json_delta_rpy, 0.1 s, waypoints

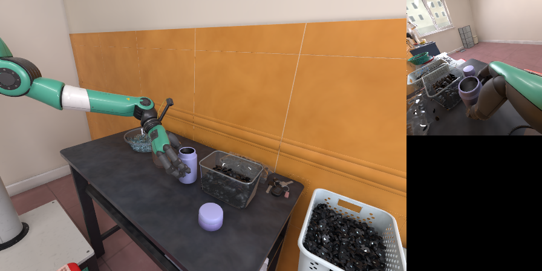R 575 476 67, 58 41 -71, 58 -82 0, 57, tips 21 18 153, 30 95 155, 6 95 155. Camera 980 58 428, -57 72 -40, 77 63 3

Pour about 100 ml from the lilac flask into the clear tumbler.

{"arm": {"position": {"x": -3.5, "y": -7.5, "z": 15.4}, "rotation": {"roll": -3.6, "pitch": -0.2, "yaw": 4.5}, "grip": 0.36, "thumb": {"thumb_x": 2.5, "thumb_y": 31.9, "thumb_z": -6.1}, "index": {"index_x": -0.3, "index_y": -20.3, "index_z": -3.9}, "middle": {"middle_x": 0.4, "middle_y": -11.3, "middle_z": -2.2}}}
